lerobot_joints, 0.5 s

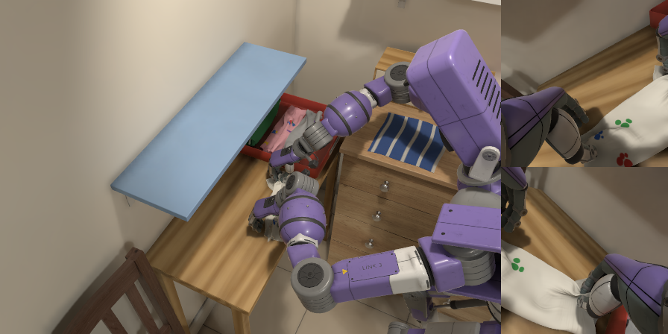R joints 120 31 -110 88 54 -43 60, 625 -73 24, 0 0 -100, 95 31 0, 0, tips 17 45 121, 20 60 126, 4 56 125, -12 52 122. L joints 101 34 -81 101 39 -85 84, 574 108 36, -7 -2 -100, -95 -29 7, 40, tips 15 -19 124, 21 -74 126, 4 -74 125, -12 -75 122. Torso joints 343. Base. Camera 190 826 1168, 35 -58 -73, -88 -48 -4
{"right_j1.pos": 119.8, "right_j2.pos": 31.1, "right_j3.pos": -110.2, "right_j4.pos": 88.0, "right_j5.pos": 54.4, "right_j6.pos": -43.5, "right_j7.pos": 59.6, "right_grip.pos": 0, "right_thumb_x.pos": 16.9, "right_thumb_y.pos": 45.4, "right_thumb_z.pos": 121.4, "right_index_x.pos": 19.9, "right_index_y.pos": 59.9, "right_index_z.pos": 125.8, "right_middle_x.pos": 4.4, "right_middle_y.pos": 56.4, "right_middle_z.pos": 124.9, "right_ring_x.pos": -12.5, "right_ring_y.pos": 52.1, "right_ring_z.pos": 121.6, "left_j1.pos": 100.7, "left_j2.pos": 34.4, "left_j3.pos": -81.5, "left_j4.pos": 100.6, "left_j5.pos": 39.4, "left_j6.pos": -85.3, "left_j7.pos": 83.6, "left_grip.pos": 42, "left_thumb_x.pos": 14.8, "left_thumb_y.pos": -19.3, "left_thumb_z.pos": 124.4, "left_index_x.pos": 21.0, "left_index_y.pos": -74.4, "left_index_z.pos": 125.5, "left_middle_x.pos": 4.1, "left_middle_y.pos": -74.4, "left_middle_z.pos": 125.4, "left_ring_x.pos": -12.5, "left_ring_y.pos": -75.1, "left_ring_z.pos": 121.7, "t1.pos": 343.5, "forward.pos": 0.0, "left.pos": 0.0, "turn_left.pos": 0.0}

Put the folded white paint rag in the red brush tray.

{"right_j1.pos": 119.8, "right_j2.pos": 31.1, "right_j3.pos": -110.2, "right_j4.pos": 88.0, "right_j5.pos": 54.5, "right_j6.pos": -43.4, "right_j7.pos": 59.6, "right_grip.pos": 0, "right_thumb_x.pos": 17.9, "right_thumb_y.pos": 64.2, "right_thumb_z.pos": 112.3, "right_index_x.pos": 19.7, "right_index_y.pos": 41.5, "right_index_z.pos": 118.6, "right_middle_x.pos": 4.7, "right_middle_y.pos": 50.0, "right_middle_z.pos": 121.4, "right_ring_x.pos": -12.5, "right_ring_y.pos": 52.0, "right_ring_z.pos": 121.6, "left_j1.pos": 99.4, "left_j2.pos": 33.3, "left_j3.pos": -81.3, "left_j4.pos": 98.2, "left_j5.pos": 40.7, "left_j6.pos": -83.6, "left_j7.pos": 82.1, "left_grip.pos": 42, "left_thumb_x.pos": 14.9, "left_thumb_y.pos": -19.0, "left_thumb_z.pos": 124.4, "left_index_x.pos": 20.9, "left_index_y.pos": -74.8, "left_index_z.pos": 125.5, "left_middle_x.pos": 4.2, "left_middle_y.pos": -74.8, "left_middle_z.pos": 125.3, "left_ring_x.pos": -12.4, "left_ring_y.pos": -75.2, "left_ring_z.pos": 121.7, "t1.pos": 343.5, "forward.pos": 0.0, "left.pos": 0.0, "turn_left.pos": 0.0}
